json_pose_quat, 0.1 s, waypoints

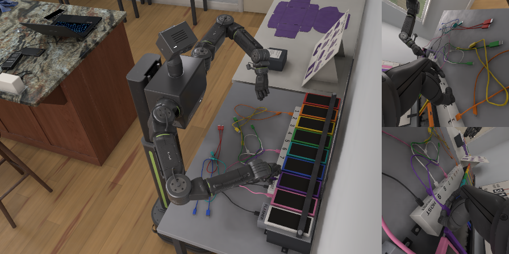R 531 -179 97, 34 2 -94, -7 100 -1, 0, tips 15 30 90, 16 47 90, 6 37 52, -9 36 47, -18 35 43. L 369 257 139, 35 0 -94, 0 100 0, 16, tips 14 -19 91, 14 -59 92, 5 -37 62, -8 -34 55, -18 -33 50. Base. Camera 712 -1091 1370, -35 61 -71, 91 39 -11
{"right": {"position": [0.531, -0.179, 0.097], "rotation": [0.172, -0.036, 0.984, 0.003], "gripper": 0.000, "thumb": [0.015, 0.030, 0.090], "index": [0.016, 0.047, 0.090], "middle": [0.006, 0.037, 0.052], "ring": [-0.009, 0.036, 0.047], "little": [-0.018, 0.035, 0.043]}, "left": {"position": [0.369, 0.257, 0.139], "rotation": [0.176, -0.001, 0.984, 0.001], "gripper": 0.016, "thumb": [0.014, -0.019, 0.091], "index": [0.014, -0.059, 0.092], "middle": [0.005, -0.037, 0.062], "ring": [-0.008, -0.034, 0.055], "little": [-0.018, -0.033, 0.050]}, "base": [0.000, 0.000, 0.000]}

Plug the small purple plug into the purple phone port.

{"right": {"position": [0.533, -0.182, 0.095], "rotation": [0.166, -0.028, 0.986, -0.001], "gripper": 0.001, "thumb": [0.019, 0.052, 0.074], "index": [0.021, 0.025, 0.071], "middle": [0.006, 0.038, 0.053]}, "left": {"position": [0.369, 0.256, 0.139], "thumb": [0.014, -0.020, 0.091], "index": [0.014, -0.058, 0.092]}}
